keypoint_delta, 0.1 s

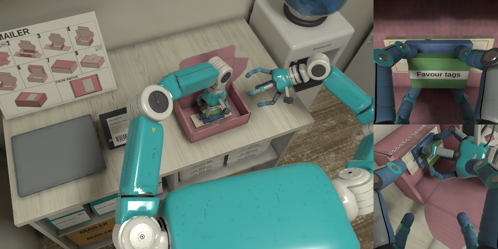R 254 886 688, -81 59 1, -40 -56 72, 92, tips 0 -53 123, 53 0 123, 0 53 123, -53 0 123. L 119 991 678, 1 100 1, -38 1 -92, 61, tips 0 37 123, 38 0 123, 0 -37 123, -38 0 123. Base. Camera 1901, 2 85 52, 100 -2 0

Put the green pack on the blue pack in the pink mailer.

R500500500502502496498497503t500500500i500500500m500500500r500500500 L500507500507501513495501485t500488497i481500495m500520494r518500495 B500500500
